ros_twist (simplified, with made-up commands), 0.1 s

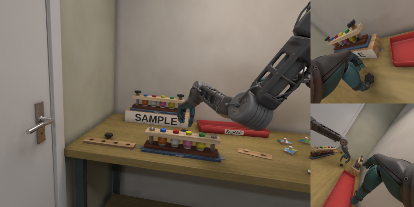R 355 -261 1097, 38 32 -87, 67 55 50, 96, tips 15 -12 123, 21 106 124, 4 106 125, -13 107 122. L 589 89 928, 1 0 -100, -97 23 -1, 49, tips 15 -15 124, 24 -79 126, 6 -78 125, -10 -40 66. Base. Camera -74 962 1263, 70 -68 -22, -68 -73 6

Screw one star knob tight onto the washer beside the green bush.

right_twist: {linear: {x: 0.000, y: 0.000, z: 0.000}, angular: {x: 0.00, y: 0.00, z: 0.00}}
right_gripper: {position: 0.096}
right_thumb: {thumb_x: 0.000, thumb_y: 0.000, thumb_z: 0.000}
right_index: {index_x: 0.000, index_y: 0.000, index_z: 0.000}
right_middle: {middle_x: 0.000, middle_y: 0.000, middle_z: 0.000}
right_ring: {ring_x: 0.000, ring_y: 0.000, ring_z: 0.000}
left_twist: {linear: {x: -0.001, y: 0.000, z: -0.041}, angular: {x: 0.03, y: 0.05, z: 0.00}}
left_gripper: {position: 0.049}
left_thumb: {thumb_x: 0.000, thumb_y: 0.000, thumb_z: 0.000}
left_index: {index_x: 0.000, index_y: 0.000, index_z: 0.000}
left_middle: {middle_x: 0.000, middle_y: 0.000, middle_z: 0.000}
left_ring: {ring_x: 0.000, ring_y: 0.000, ring_z: 0.000}
cmd_vel: {linear: {x: 0.000, y: 0.000}, angular: {z: 0.00}}
